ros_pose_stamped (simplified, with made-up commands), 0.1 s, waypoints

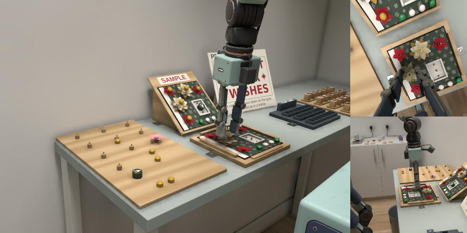R 461 -233 59, 6 -1 -100, -21 -98 0, 32. Base. Camera 1 422 363, 66 -67 -34, -70 -71 4
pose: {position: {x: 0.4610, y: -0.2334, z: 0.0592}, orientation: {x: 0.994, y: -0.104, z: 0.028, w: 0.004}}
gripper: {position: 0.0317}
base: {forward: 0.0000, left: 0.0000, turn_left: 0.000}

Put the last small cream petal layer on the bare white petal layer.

pose: {position: {x: 0.4608, y: -0.2332, z: 0.0542}, orientation: {x: 0.994, y: -0.104, z: 0.029, w: 0.004}}
gripper: {position: 0.0270}
base: {forward: 0.0001, left: 0.0001, turn_left: 0.000}
